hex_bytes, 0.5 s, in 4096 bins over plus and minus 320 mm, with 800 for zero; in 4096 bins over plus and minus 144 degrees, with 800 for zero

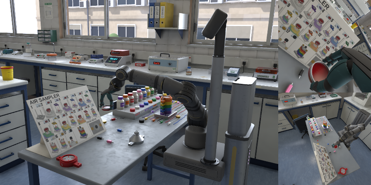R -164 403 1333, 0 100 -1, -78 0 63, 53, tips 13 8 105, 17 77 108, 3 70 105. Base. Camera 606, 0 24 97, 100 -1 0

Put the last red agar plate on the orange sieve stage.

4AF81175A7FD80183D8907F88007FB800800800800800800800800800
